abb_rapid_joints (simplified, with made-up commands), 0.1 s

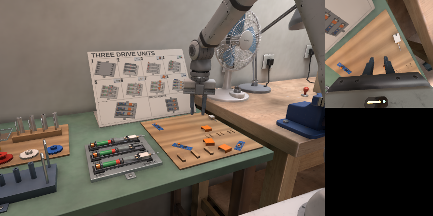R joints -5 25 106 0 49 31, 565 41 896, 0 0 -100, -46 -89 0, 29. Torso joints 417. Camera -95 420 1172, 89 -32 -33, -34 -94 0
MoveAbsJ [-4.5,24.9,106.3,0.3,48.8,31.4], v10, fine, tool0;
g_MoveTo 28.5;
Set_torso [417.2];

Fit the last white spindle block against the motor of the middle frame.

MoveAbsJ [1.3,26.0,104.4,-0.4,49.4,14.0], v400, fine, tool0;
